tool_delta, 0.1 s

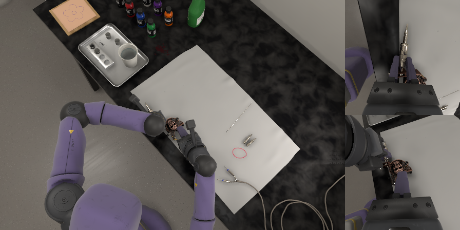R 34 979 294, -37 53 76, 90 -1 44, 0. L -53 1014 346, -3 91 42, 82 -22 53, 16. Camera 1034, 1 94 33, 100 -1 0

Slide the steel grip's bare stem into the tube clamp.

R500500500500500500501 L502503501497501507484
